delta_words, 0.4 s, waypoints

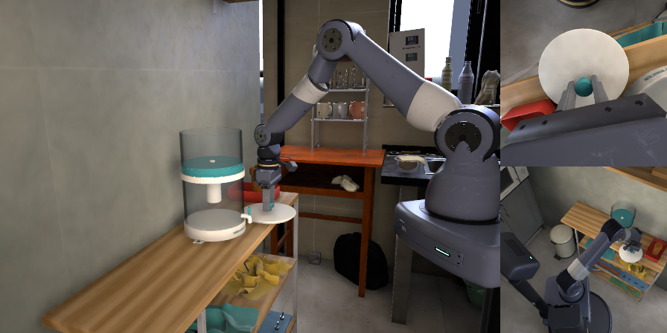R 51 392 1127, 0 100 0, -37 0 -93, 31. Camera 424, 0 23 97, 100 2 0

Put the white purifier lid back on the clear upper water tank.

R right 3 up 44 away 1 tipaway 0 close 30
